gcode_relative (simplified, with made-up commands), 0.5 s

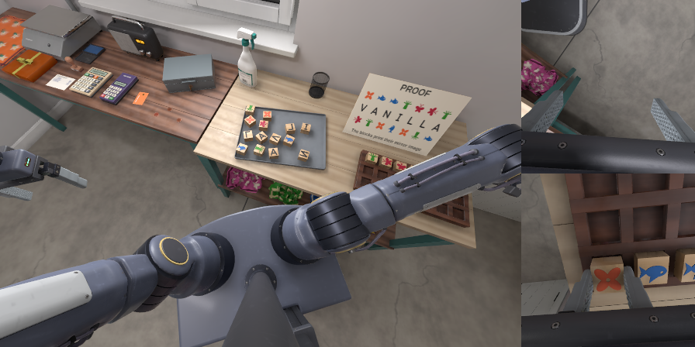R 83 -810 50, 0 0 -100, 59 81 0, 36. L 289 411 295, 0 0 -100, 0 100 0, 110. Base. Head -14 66. Camera 28 -16 709, 40 -10 -91, -25 -97 0

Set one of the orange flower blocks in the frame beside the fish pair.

T1 G91 G1 X0.1 Y0.1 Z-9.6 A0.0 B-0.4 C0.0 S51.0
